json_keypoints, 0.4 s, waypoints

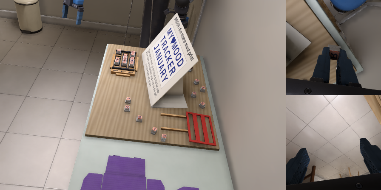R 418 -350 126, 25 -7 -97, 26 97 0, 94. L 276 234 108, -4 8 -100, -87 48 7, 17. Base. Camera 1617 379 839, -73 -16 -67, -31 94 12
{"right": {"points": [388.0, -341.7, 242.2, 402.8, -404.6, 126.1, 432.5, -294.6, 126.2]}, "left": {"points": [281.0, 224.6, 227.3, 259.9, 243.0, 109.2, 292.1, 225.4, 106.4]}, "base": [0.0, 0.0, 0.000]}

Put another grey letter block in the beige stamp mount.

{"right": {"points": [388.0, -341.5, 242.3, 402.8, -404.2, 126.1, 432.7, -294.2, 126.5]}, "left": {"points": [262.7, 122.4, 226.5, 255.2, 135.2, 107.0, 268.6, 120.4, 106.2]}}
